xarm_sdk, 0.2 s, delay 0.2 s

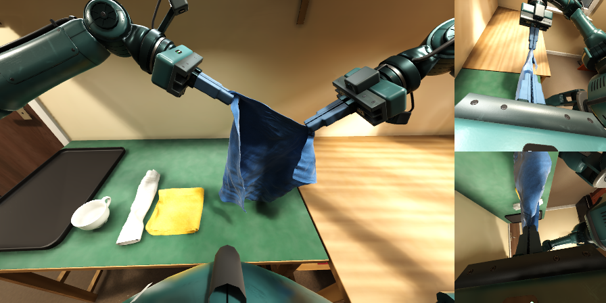R 400 -178 1145, -1 77 -64, -100 -7 -7, 2. L 417 2 1197, -9 -87 -49, -99 11 -1, 2. Base. Head 0 40. Camera 114 0 1310, 77 0 -64, 0 -100 0
right.set_servo_cartesian([399.8, -177.7, 1145.2, -173.6, 50.1, -81.2])
right.set_gripper_position(12)
left.set_servo_cartesian([417.1, 1.6, 1196.8, -179.4, -60.8, -96.7])
left.set_gripper_position(14)
base.move(0.0, 0.0, 0.0)
head.move(0.0, 40.0)

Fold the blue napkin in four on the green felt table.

right.set_servo_cartesian([400.0, -179.3, 1144.4, -173.9, 49.6, -81.4])
right.set_gripper_position(18)
left.set_servo_cartesian([418.1, 3.6, 1196.9, -179.4, -61.1, -96.6])
left.set_gripper_position(1)
base.move(0.0, -0.1, 0.0)
